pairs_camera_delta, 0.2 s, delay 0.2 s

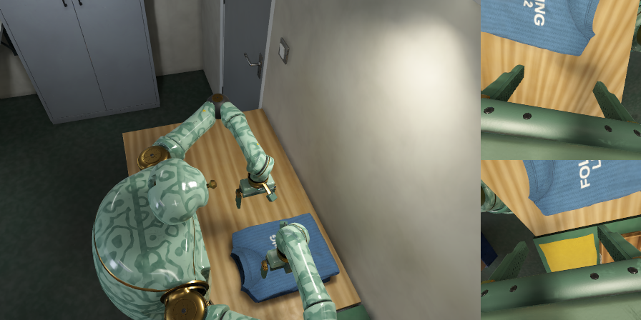R 131 348 1143, -6 63 77, 95 -20 23, 110. L 51 149 1302, -6 64 76, -95 20 -25, 110. Base. Camera 1381, 5 -64 -77

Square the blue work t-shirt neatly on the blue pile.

done
